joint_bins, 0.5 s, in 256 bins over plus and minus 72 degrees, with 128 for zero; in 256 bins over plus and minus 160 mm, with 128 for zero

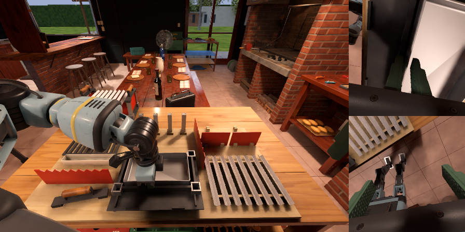R joints -12 137 43 113 -46 83 -133, 350 -253 334, 0 0 -100, 0 -100 0, 110. L joints 110 45 -111 127 -92 75 8, 343 179 75, 2 -1 -100, 95 30 1, 14. Torso joints 512. Base. Head 17 34. Camera 105 26 525, 79 24 -57, 29 -96 0

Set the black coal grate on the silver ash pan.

127 128 128 128 128 128 128 255 136 144 128 124 136 134 132 69 129 128 128 128 128 128
